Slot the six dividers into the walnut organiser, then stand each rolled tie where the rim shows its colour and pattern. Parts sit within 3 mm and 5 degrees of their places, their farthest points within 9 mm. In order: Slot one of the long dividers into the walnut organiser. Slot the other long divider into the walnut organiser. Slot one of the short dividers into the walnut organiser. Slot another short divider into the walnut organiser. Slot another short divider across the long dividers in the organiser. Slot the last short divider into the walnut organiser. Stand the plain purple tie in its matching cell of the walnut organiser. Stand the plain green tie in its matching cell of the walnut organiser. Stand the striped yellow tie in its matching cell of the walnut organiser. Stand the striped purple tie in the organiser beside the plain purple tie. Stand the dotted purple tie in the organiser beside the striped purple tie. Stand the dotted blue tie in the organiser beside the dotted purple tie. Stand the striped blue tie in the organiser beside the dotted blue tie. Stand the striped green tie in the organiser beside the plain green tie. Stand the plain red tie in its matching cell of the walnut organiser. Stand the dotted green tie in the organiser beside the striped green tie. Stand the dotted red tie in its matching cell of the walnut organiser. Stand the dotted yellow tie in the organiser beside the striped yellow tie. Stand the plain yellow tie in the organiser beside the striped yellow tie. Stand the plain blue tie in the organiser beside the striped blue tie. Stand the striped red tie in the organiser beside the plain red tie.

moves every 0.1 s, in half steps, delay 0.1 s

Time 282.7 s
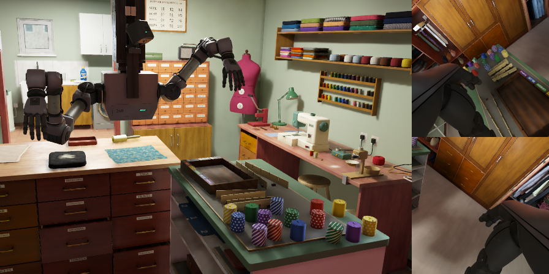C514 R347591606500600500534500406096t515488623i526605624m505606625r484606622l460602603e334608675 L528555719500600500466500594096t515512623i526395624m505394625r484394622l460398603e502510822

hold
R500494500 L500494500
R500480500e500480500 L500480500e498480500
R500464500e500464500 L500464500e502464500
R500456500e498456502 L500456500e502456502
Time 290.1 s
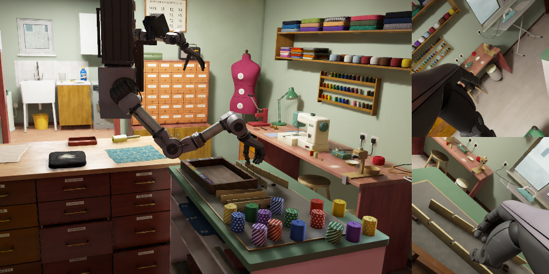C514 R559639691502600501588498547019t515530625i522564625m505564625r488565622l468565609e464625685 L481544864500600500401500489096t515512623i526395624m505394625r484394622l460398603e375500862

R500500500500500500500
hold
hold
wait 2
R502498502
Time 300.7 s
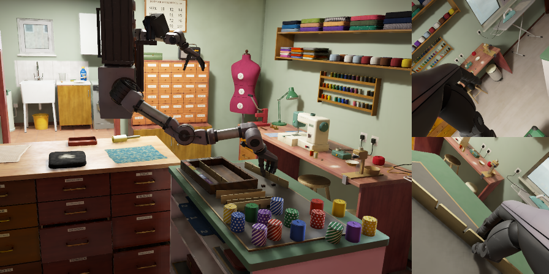C514 R576655691502600502580497561000t515540624i521554626m505553625r489551622l471551610e478608688 L481544864500600500401500489096t515512623i526395624m505394625r484394622l460398603e375500862

Rt505534482i498479490m500490495r501493497l500498500
hold
hold
R500498502
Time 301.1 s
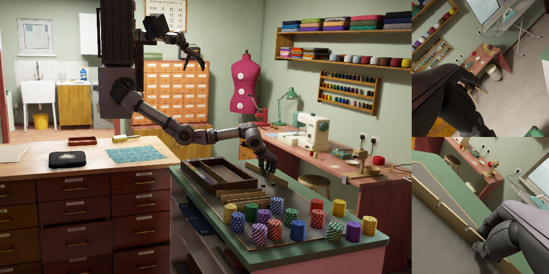C514 R576655691502600502579497561000t515541624i521554626m505552625r489550622l471549610e478608688 L481544864500600500401500489096t515512623i526395624m505394625r484394622l460398603e375500862

Rm500491495l500498499
hold
hold
R500472500
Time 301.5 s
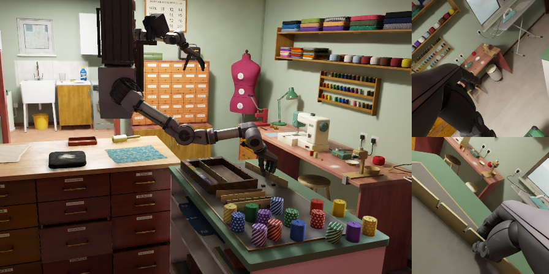C514 R576654691502600502579497561000t515541624i521554626m505552625r489550622l472549610e478608688 L481544864500600500401500489096t515512623i526395624m505394625r484394622l460398603e375500862

R496444500
R476426496
R445434495500502500500
R415458491500504500500
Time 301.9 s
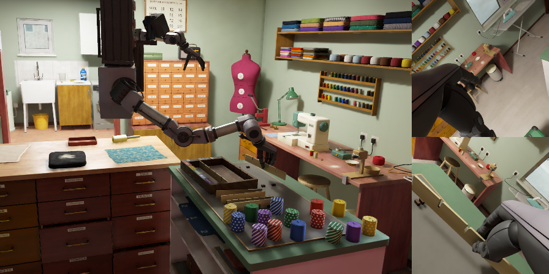C514 R573643691503600501580497561000t515541624i521554626m505552625r489549622l472548609e477610687 L481544864500600500401500489096t515512623i526395624m505394625r484394622l460398603e375500862

R397484491502506500500
R387500489
R387502489502504500500
R385502488502506500500
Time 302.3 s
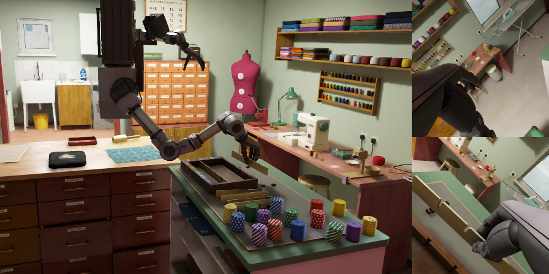C514 R551639689504600502582496558000t515541624i521554626m505552625r489549622l472548609e462626680 L481544864500600500401500489096t515512623i526395624m505394625r484394622l460398603e375500862

R391504489502506502500
R409504492502504502500
R429508492
R459508495
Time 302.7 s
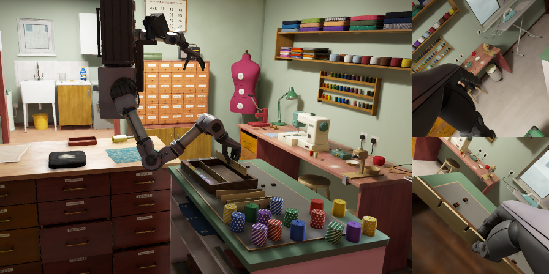C514 R531640687505600502584495554000t515541624i521554626m505552625r489549622l472548609e443635668 L481544864500600500401500489096t515512623i526395624m505394625r484394622l460398603e375500862

Ri498478489m500492496l500499499
R500500502502500500500
hold
hold
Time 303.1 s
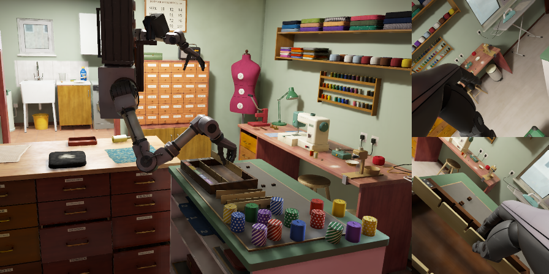C514 R527640687505600503584495554000t515541624i521554626m505552625r489549622l472548609e438636664 L481544864500600500401500489096t515512623i526395624m505394625r484394622l460398603e375500862

R500510498502498500500r500494497l500501500
R500518496504496498500
R500520496504496498500
R500518498
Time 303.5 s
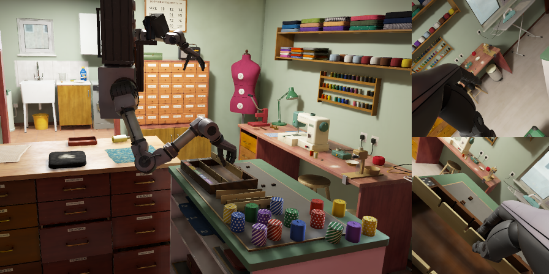C514 R527643687505600505583493556000t515541624i521554626m505552625r489549622l472548608e436636662 L481544864500600500401500489096t515512623i526395624m505394625r484394622l460398603e375500862

R500518500
R500516500
hold
hold
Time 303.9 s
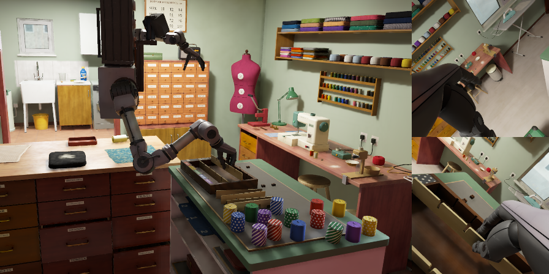C514 R527646687506600506582492556000t515541624i521554626m505552625r489549622l472548608e434637662 L481544864500600500401500489096t515512623i526395624m505394625r484394622l460398603e375500862

hold
R500516498
R500526498
R500532498502500502500
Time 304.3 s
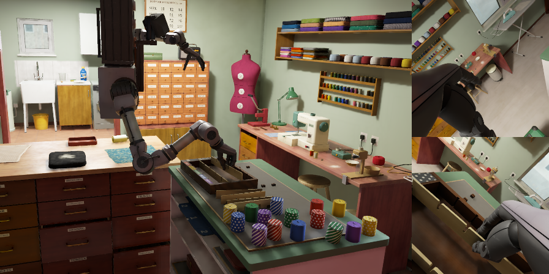C514 R527647686506600505582492556000t515541624i521554626m505552625r489549621l472548608e434637662 L481544864500600500401500489096t515512623i526395624m505394625r484394622l460398603e375500862

R500534498t504533482m500493497
R500530498502500502500
R500522498t503526488i499483493m500495498r500496498
R500516498t501509497i500494498m500498499r500499499
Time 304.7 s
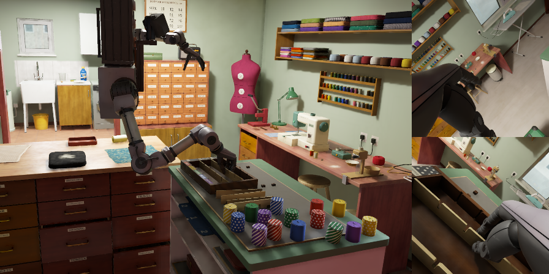C514 R527652686505600507582492556000t515541624i521554626m505552625r489549621l472548608e432638663 L481544864500600500401500489096t515512623i526395624m505394625r484394622l460398603e375500862

Rt500499500i500501500m500500499r500501500
R500510500m500501500l500501500
Ri500501500m500501500r500501500l500502500
Rt500500499i500501500m500501500r500501500
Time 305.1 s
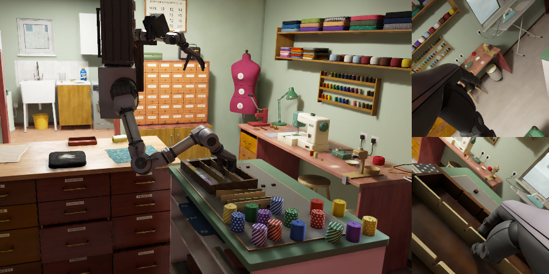C514 R527653686505600507582492556001t515538624i521556626m505553625r489550622l472549608e432638663 L481544864500600500401500489096t515512623i526395624m505394625r484394622l460398603e375500862

Rt500498500i500503500m500503500r500503500l499504500
Rt500493500i501508500m500508500r499508500l498507500
Rt500490500i501508499m500509500l498511501
Rt500494500i500504499r499508500l498509501
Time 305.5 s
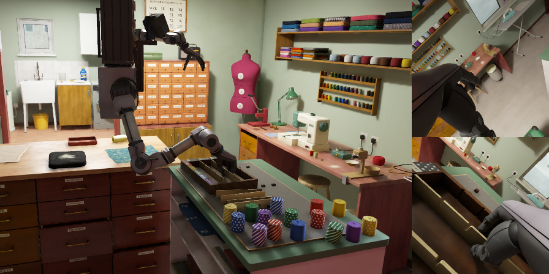C514 R527654686505600507582492556010t515534624i522561626m505558625r489555621l470555608e432638663 L481544864500600500401500489096t515512623i526395624m505394625r484394622l460398603e375500862

Rt500498500r499506500l499507501
R500496500l499504500
R500474500
R500452500r500501500
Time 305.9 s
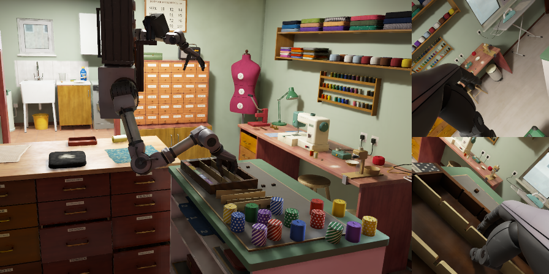C514 R527653686505600507582492556018t515530624i522563625m505563625r488562621l468563609e432638663 L481544864500600500401500489096t515512623i526395624m505394625r484394622l460398603e375500862

R500440498
R500444500
R500464500
R500484500
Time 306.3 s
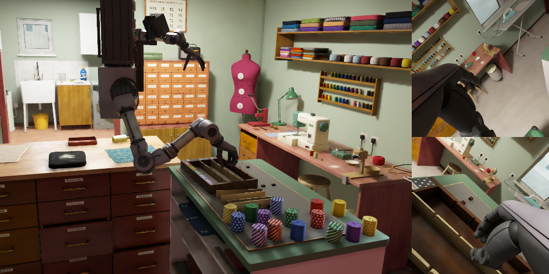C514 R527642686505600507582492556017t515531624i522563625m505563625r488563621l468564609e435636660 L481544864500600500401500489096t515512623i526395624m505394625r484394622l460398603e375500862

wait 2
R500502500
Rt499496501i501506502m500502501r500499500
Rt499483503i502520503m500513503r501489493l501495498
Rt500469502i503530502m500527503r501480475l504481488
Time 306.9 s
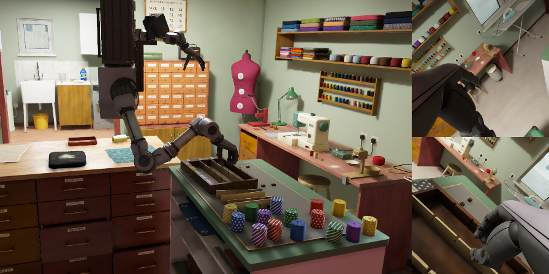C514 R527641686505600507582492556019t515530624i522564626m505563625r488563621l468564609e436635660 L481544864500600500401500489096t515512623i526395624m505394625r484394622l460398603e375500862

Rt500464498i503534497m500535500r501478456l505474471
Rt501473496i502524496m500528498r500489456l503480461
Rm500518497r500498471l501493465
Rr500500490l500500479
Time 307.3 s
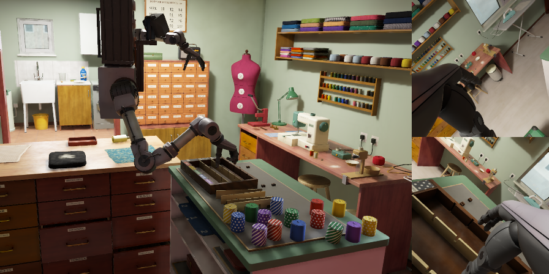C514 R527641686505600507582492556091t515494625i526602626m505598627r489539579l473537581e436635660 L481544864500600500401500489096t515512623i526395624m505394625r484394622l460398603e375500862

Rr500500496
R500500496t500501500i500496501m500498500
R502500480500494500500t500505501i499492501m500494500r500501498
R502500458500486500500t500508501i499490501m500491500
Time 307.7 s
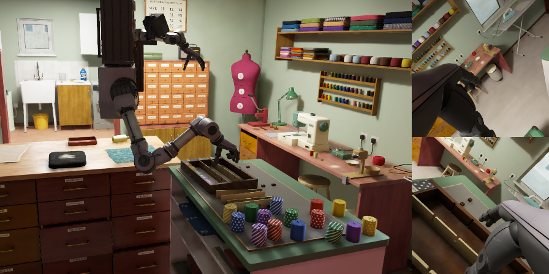C514 R527641686505600507582492556096t515488623i526606624m505606625r489539567l473537560e436635659 L481544864500600500401500489096t515512623i526395624m505394625r484394622l460398603e375500862

R504498433500478500500t499510501i499490500m500490500
R505500417500472498500t499511500i499490500m500489500
R505498413500468498500t500511500i499490500m500489500
R505498415500468498500t500511500i499489500m500489500
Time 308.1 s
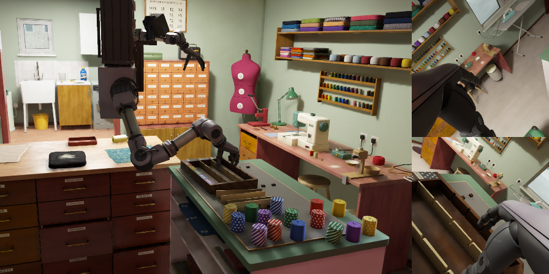C514 R528641674504600507573492568078t515500624i525591625m505594625r489540566l473537560e435625643 L481544864500600500401500489096t515512623i526395624m505394625r484394622l460398603e375500862

R505498417500468498500t500511500i499489500m500489500
R505498417500470498500t500511500i499489500m500489500
R504498427500476498500t500511500i499489500m500489500
R503498444500482498500t500510500i499489500m500489500
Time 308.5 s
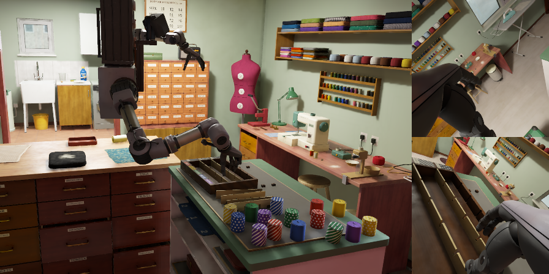C514 R529641658504600508557492581054t515511624i523579626m505581625r489540566l473537560e437613633 L481544864500600500401500489096t515512623i526395624m505394625r484394622l460398603e375500862

R501500470498490500500t500510500i499489500m500489500
Rt500510500i499494500m500489500
R500502500t500510500i499494500m500495500
R500500500500500500500t500504500m500496500
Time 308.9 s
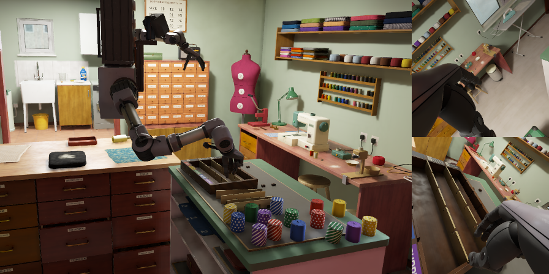C514 R530641648504600508548491587028t515524624i522566626m505567625r489540566l473537560e440610632 L481544864500600500401500489096t515512623i526395624m505394625r484394622l460398603e375500862

R500500500t500504500m500498500
Rt500504499i500496499m500496499l500500499
Rt500501500i500500499m500499500l500501500 B500500501
Rt500501500 B498497503
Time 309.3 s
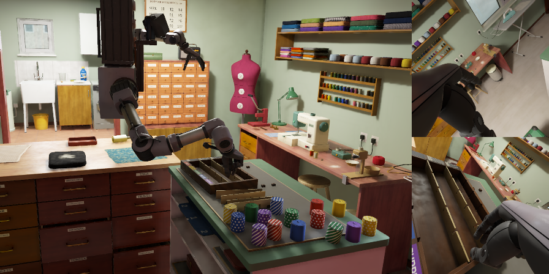C514 R529641648504600508548491587013t515532624i522560625m505561625r489540566l473537559e440610632 L481544864500600500401500489096t515512623i526395624m505394625r484394622l460398603e375500862

Ri500502500 B494492507
B489485513
Rl500499500 B485479518
B481473524
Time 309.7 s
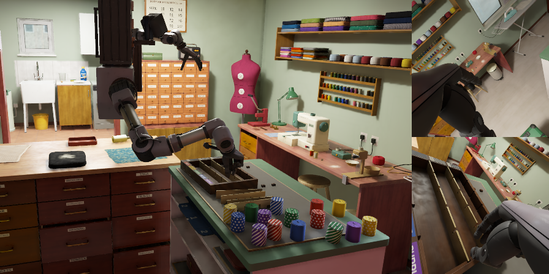C514 R530641648503600508546492589014t515532624i522562625m505561625r489540566l473538560e441610630 L476544862500600500401500486096t515512623i526395624m505394625r484394622l460398603e371500859

B477467528
B474462533
B471457537
B468453541
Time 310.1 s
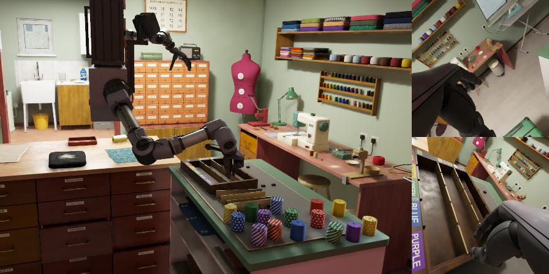C514 R530641645503600508538492592014t515532624i522562625m505561625r489540566l473537560e443610620 L458544853500600500402500478096t515512623i526395624m505394625r484394622l460398603e355500843

B466449544
B463445548
B461442550
B460441551
